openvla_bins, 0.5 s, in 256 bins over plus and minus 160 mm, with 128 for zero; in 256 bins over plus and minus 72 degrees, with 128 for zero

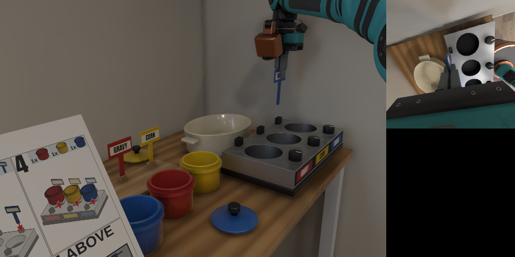R 269 -169 940, 2 94 33, 74 21 -64, 3. Camera 380, -4 -95 -31

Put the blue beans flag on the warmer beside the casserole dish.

131 144 134 128 127 128 0
